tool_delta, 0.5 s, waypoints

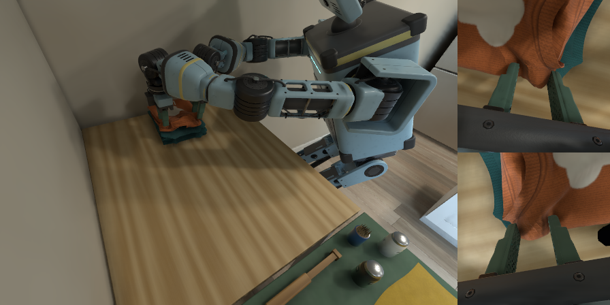R -87 450 703, -16 99 -1, -52 -8 85, 35. L -203 452 644, -4 100 8, 52 9 -85, 35. Base. Camera 536, 5 68 73, 100 -8 0

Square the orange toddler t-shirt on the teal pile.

R500498503 L500502503 B500500500
